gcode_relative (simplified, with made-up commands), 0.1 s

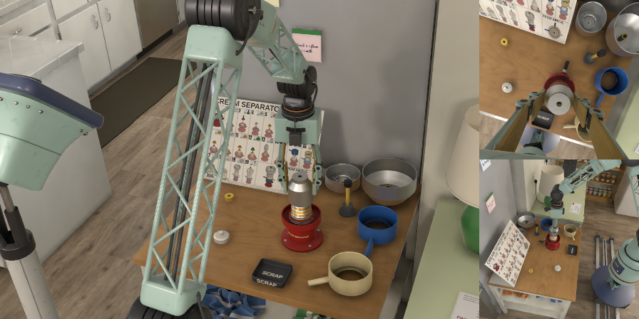R 636 -347 948, 0 0 -100, -30 -95 0, 72. Base. Camera -825 -172 1992, 84 0 -54, -6 -100 -8

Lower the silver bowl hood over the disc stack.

G91 G1 X-0.3 Y0.3 Z-10.6 A0.0 B0.0 C0.0 S64.8
